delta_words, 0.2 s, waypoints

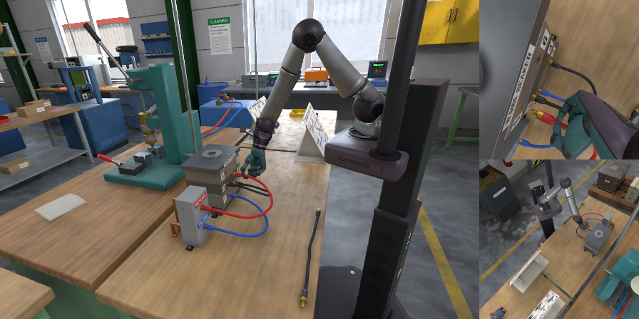R -15 500 904, -57 49 -66, 24 87 44, 1, tips 19 33 109, 19 52 109, 7 45 62, -10 43 55, -22 42 51. Base. Camera 664, -3 42 91, 100 6 0

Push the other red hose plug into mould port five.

R left 10 up 1 away 7 tipaway 2 cw 1 tipleft 4 close 1t500514492i503486490m500500500r500499501l500501499 B500500500
